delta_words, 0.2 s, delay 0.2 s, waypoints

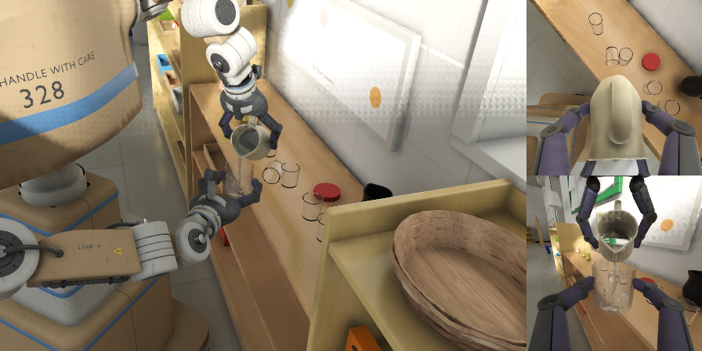R -27 516 803, 33 5 94, 94 0 -34, 51, tips 0 -35 146, 0 33 146. L -1 464 878, 17 91 37, 95 -5 -32, 67, tips 0 45 146, 0 -39 147. Camera 655, 2 53 85, 100 -4 0

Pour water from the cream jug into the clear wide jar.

R right 0 tipnear 1 close 16t500525492i500462486 L up 1 tipaway 1 tipright 1 close 14t500471494i500541487
